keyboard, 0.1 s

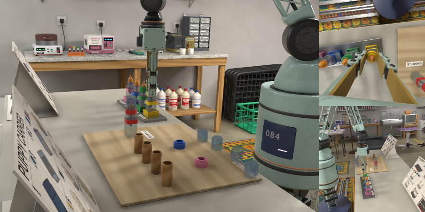R -23 296 1332, 0 100 1, 14 1 -99, 36. Base. Camera 418, 1 26 96, 100 -3 0

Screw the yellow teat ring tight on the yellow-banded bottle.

> z10
